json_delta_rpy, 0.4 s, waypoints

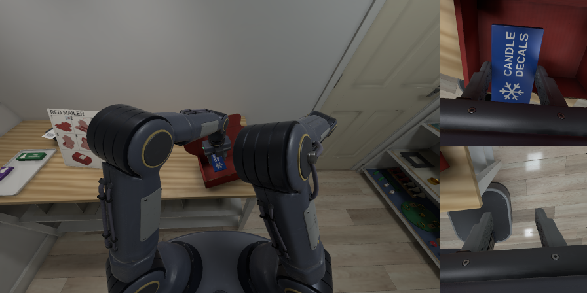R 382 -291 162, 0 0 -100, 0 -100 0, 55. L 452 13 120, 0 0 -100, 31 -95 0, 55. Base. Head 0 49. Camera 51 0 668, 66 0 -75, 0 -100 0

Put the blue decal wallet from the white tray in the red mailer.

{"right": {"position": {"x": 0.0, "y": -0.3, "z": -0.1}}, "left": {"position": {"x": 43.6, "y": -89.7, "z": -10.0}, "rotation": {"roll": -0.1, "pitch": -0.2, "yaw": 0.5}, "grip": 0.45}, "base": {"forward": 0.0, "left": -0.1, "turn_left": 0.0}}
